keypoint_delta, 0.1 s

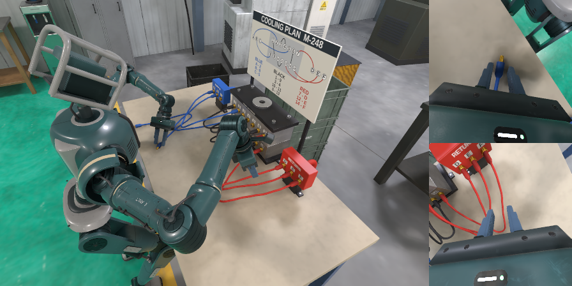R 134 598 534, 38 92 4, 11 0 -99, 28. L -267 786 879, -20 82 -53, -94 0 35, 31. Base. Camera 808, 0 67 75, 100 -1 0

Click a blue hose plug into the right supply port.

R500500500 L499506496500500499500500499 B500500500
